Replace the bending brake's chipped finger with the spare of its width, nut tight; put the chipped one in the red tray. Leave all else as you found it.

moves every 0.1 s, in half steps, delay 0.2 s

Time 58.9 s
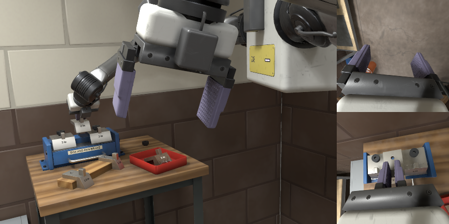C512 R418557529464561571589500546012e484496553 L497524339471594516592523531094e579513303

hold
hold
hold
hold
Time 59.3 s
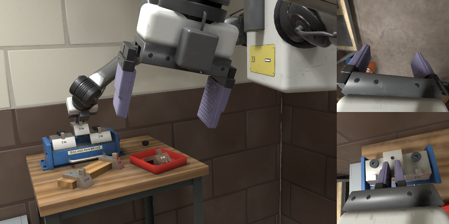C512 R416560533464560571589500545012e484498554 L497524339471594516592523531094e579513303

R498500499499500498500
R498504499
R500508500
R500508500
R500508500
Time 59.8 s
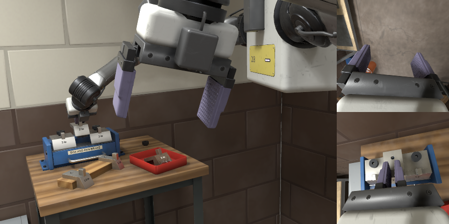C512 R416561533465561571589500545012e484498554 L497524339471594516592523531094e579513303

R498506499
R500508500
R500508500
R500506500
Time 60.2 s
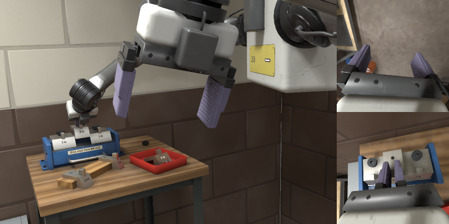C512 R416563533465561571589500545012e484500553 L497524339471594516592523531094e579513303

R498506499
R498506499
R500506500
hold
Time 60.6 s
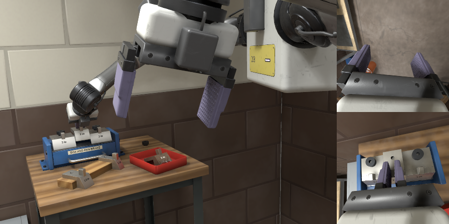C512 R416565533465561571589500545012e484501553 L497524339471594516592523531094e579513303

hold
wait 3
R498496501
hold
hold
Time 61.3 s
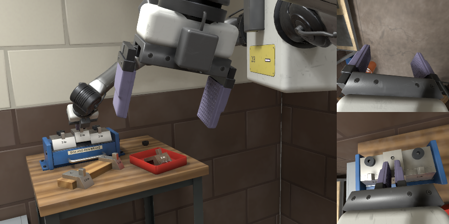C512 R417566533465561571589500545012e484502552 L497524339471594516592523531094e579513303

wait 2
R500496500500500500500
hold
R500498500e500494500
R500500500e500494500
R501502498e499498498
R499502498e502502501
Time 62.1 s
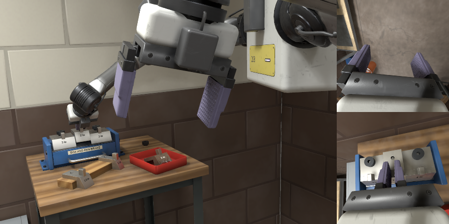C512 R416566533465562570589500545012e484501553 L497524339471594516592523531094e579513303

R499504498e501502498
R498506499e501502498
R500508500e501504498
R500506500503500503500e501504498
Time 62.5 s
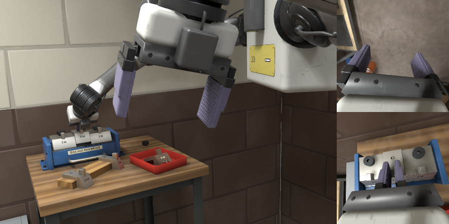C512 R416568533465562570589500545012e484502552 L497524339471594516592523531094e579513303

R501506498e496504493
R498504499
R498500499
hold
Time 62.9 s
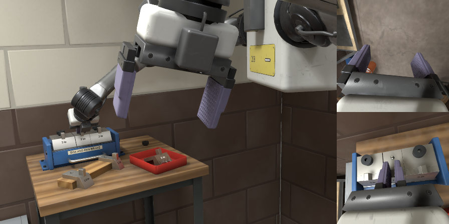C512 R417570533464560571589500545012e484503551 L497524339471594516592523531094e579513303

hold
R500502500500500500520
hold
hold
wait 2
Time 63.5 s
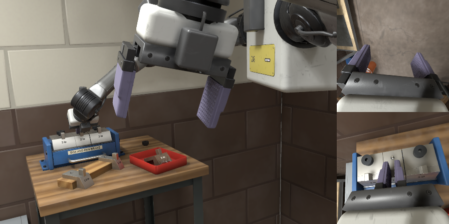C512 R416570533464560571589500545012e484503551 L496524339471594516592523531094e579513303

hold
R501494498
R504484495
R510474494499498498500
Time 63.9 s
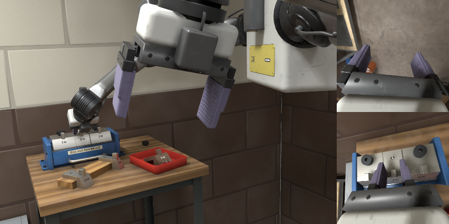C512 R416570533464560571589500545032e484503551 L496524339471594516592523531094e579513303

R518466497497494495500
R529466508495488488500
R537476523492482483500
R547488534489476478500
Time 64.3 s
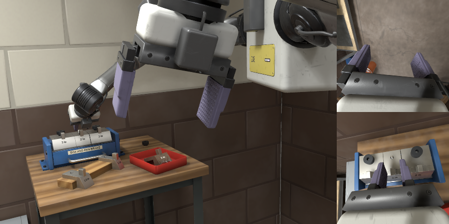C512 R418565532464561570588499547032e484500553 L496524339471594516592523531094e579513303

R551494539488474476500
R551496539486474475512
R551500539487474473500
R551504539489474474500
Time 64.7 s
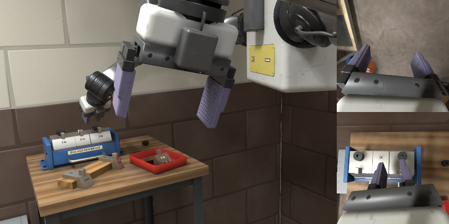C512 R427562538463571560579491560032e492495567 L497524339471594516592523531094e579513303

R553508540488474476500e555484557
R553508540486474475500
R553508540486474475500
R553508540488474476500
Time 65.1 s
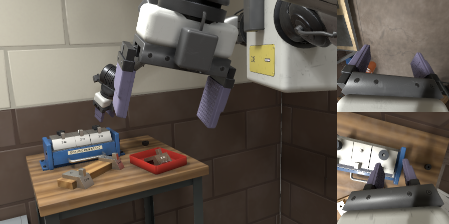C512 R438562546467582546564484575044e504491580 L496524339471594516592523531094e579513303

R553508540489474474500
R555508540489474474500
R553506540486474475500
R555508540486474475500
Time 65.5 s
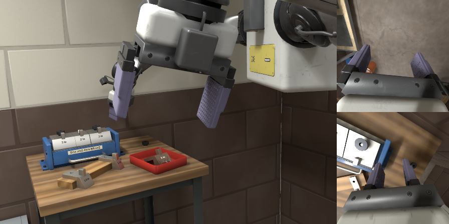C512 R449564554475591533545481587044e517490590 L497524339471594516592523531094e579513303

R553512540488474476500
R551526535487472478500
R544548529485472479500
R537570523482472483500
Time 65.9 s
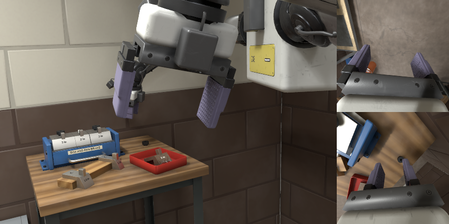C512 R460566562486597520525484595044e529491597 L496524339471594516592523531094e579513303

R530584519481472486500e502518501
R525578515484474489500
R516558511488480492500
R510534507493488496500
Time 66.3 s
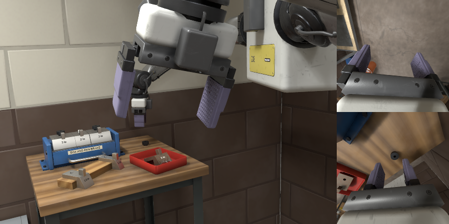C512 R469579567496600506504494600044e534494598 L497524339471594516592523531094e579513303

hold
R502502501
hold
hold
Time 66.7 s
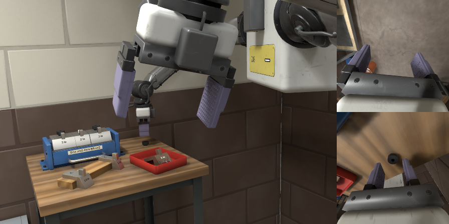C512 R471587569499600500493500600044e533496598 L497524339471594516592523531094e579513303

hold
R500508500
R500516500
R500528500
R498536499
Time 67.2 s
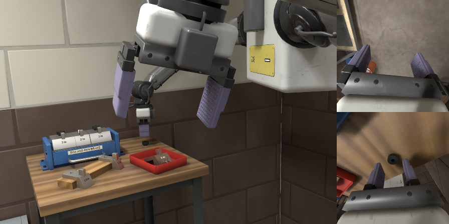C512 R471588569499600501494499600044e533496598 L496524339471594516592523531094e579513303

R500538500
R500532500
R500522500
R498514499
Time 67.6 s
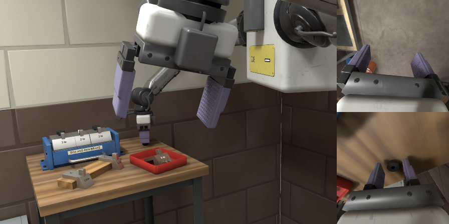C512 R471595569500600500494499600044e530498597 L496524339471594516592523531094e579513303

hold
hold
hold
R500500500498500499474
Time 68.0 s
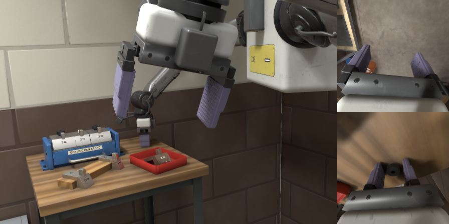C512 R471598569499600501494499600044e529500596 L496524339471594516592523531094e579513303

hold
hold
hold
hold
hold
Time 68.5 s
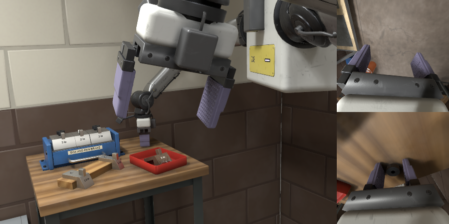C512 R471598569500600500494500600042e529500596 L496524339471594516592523531094e579513303

hold
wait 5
R502500499
hold
hold
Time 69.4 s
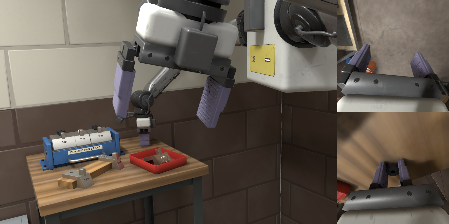C512 R471598569500600500494500600027e529500596 L496524339471594516592523531094e579513303

hold
R496490499500494500500
R492476498500486500500
R487456494500476500500
R484440491500466500500e501476502
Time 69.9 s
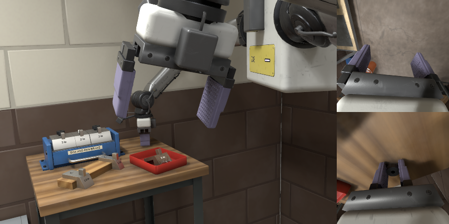C512 R471597569500600500492500600027e529500596 L497524339471594516592523531094e579513303

R482432491502462499500
R480430490502460499500
R482432491500462500500
R480432490498462499500
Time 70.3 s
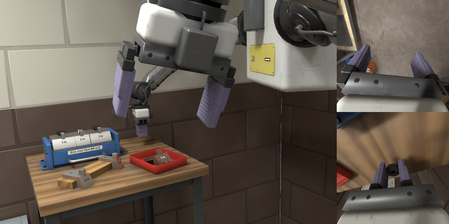C512 R468586567500600500471500596027e530495597 L496524339471594516592523531094e579512303

R478440490500462500500
R471450486500460500500
R464466482500460500500
R456478479500462500500
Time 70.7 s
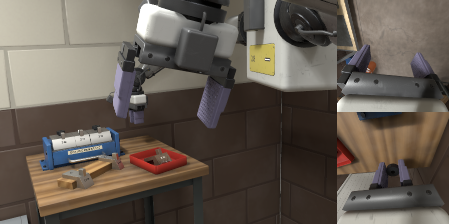C512 R464572565500600500446500584027e531492597 L497524339471594516592523531094e579513303

R453486476500462500500e455488475
R453488476500462500500
R451486476502460501500
R453486476500462500500
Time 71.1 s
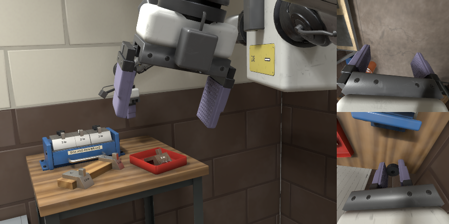C512 R456567561500600500425500566027e524490594 L496524339471594516592523531094e579513303

R453488475500462500500
R453488476500462500500
R451490476502460501500
R451492476500460500500
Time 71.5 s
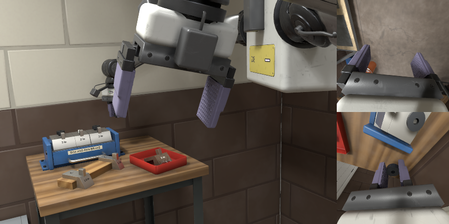C512 R446564556500600500409500542027e515489588 L496524339471594516592523531094e579513303

R453498476500462500500
R455500477500462500500
R453500476500462500500
R453498476500460500500
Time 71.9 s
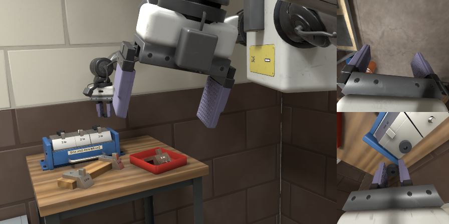C512 R436563551500600500401500515027e506489582 L496524339471594516592523531094e579513303

R453500476500460500500
R453500476501462502500e461504460
R453502476499464502500e462504456
R455506477500466500500
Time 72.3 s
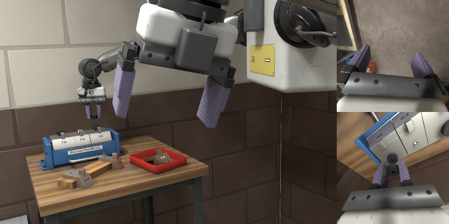C512 R426563546500600500401500487027e498491574 L496524339471594516592523531094e579513303

R460518481500474500500
R467528483502486501500
R478530490502494501500
R488524492
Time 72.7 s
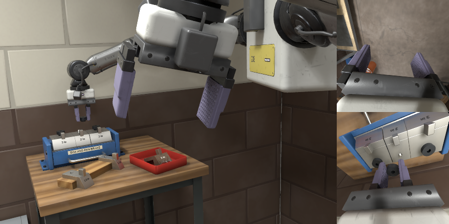C512 R417564541500600500407500464027e491493565 L496524339471594516592523531094e579513303

R492512498499500502500
R498504499
hold
hold
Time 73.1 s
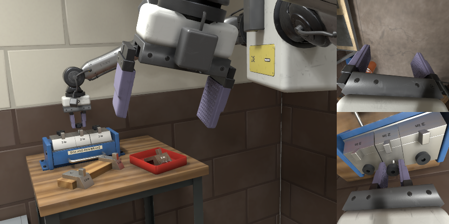C512 R413569540500600501408500462027e488496560 L496524339471594516592523531094e579513303

R499502502
R499506502
R500510500
R500510500
R500512500
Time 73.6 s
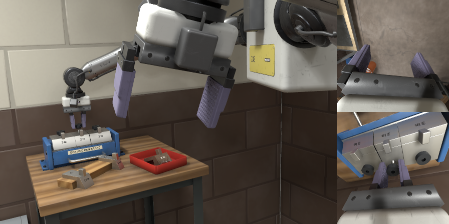C512 R413570540499600501408500462027e488497560 L496524339471594516592523531094e579513303

R500512500
R500514500
R500516500
hold
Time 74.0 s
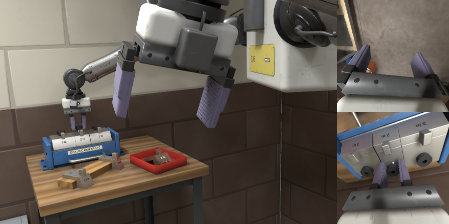C512 R413571540499600501407500462027e488498560 L496524339471594516592523531094e579513303

hold
hold
R502512499
R502508499
R503504497
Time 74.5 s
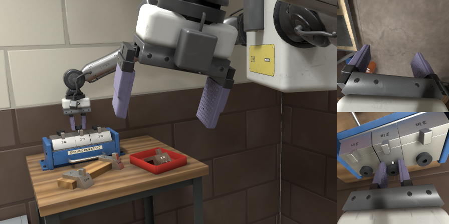C512 R413571540499600501407499462027e488498560 L496524340471594516592523531094e579513303

R503500497502500501500
R502498499506500502500
R500496500509500505500
R498494499513500506500
R500496500513500506500
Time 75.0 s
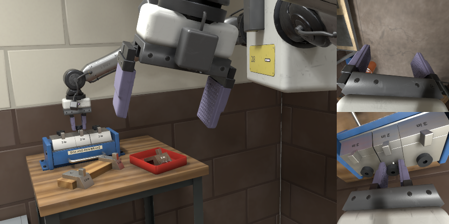C512 R413571540498600503407500462027e488497560 L497524339471594516592523531094e579513303

R500498500509500505500
R500500500505500504500
R500498500
hold
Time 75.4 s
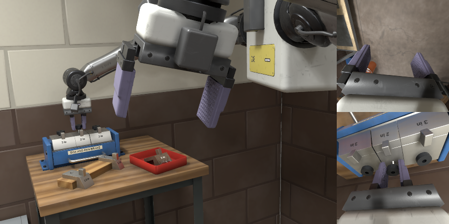C512 R413571540494599511407499462027e488495560 L496524339471594516592523531094e579513303

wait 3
R500502500
R500504500
R500504500
R500504500
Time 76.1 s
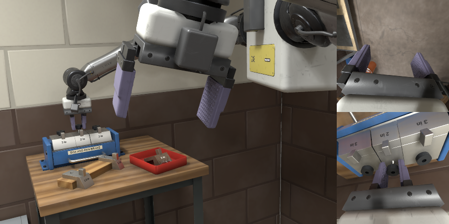C512 R413571540494599511407499462027e488495560 L496524339471594516592523531094e579513303

hold
R500504500
hold
R500506500
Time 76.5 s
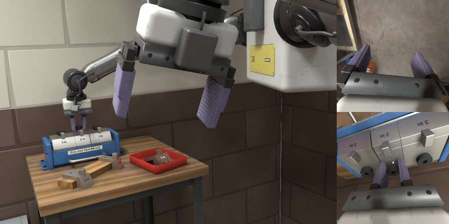C512 R413571540494599511407499462027e488495560 L496524339471594516592523531094e579513303

R500508500
R500500500
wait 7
R498498501
R498500501
hold
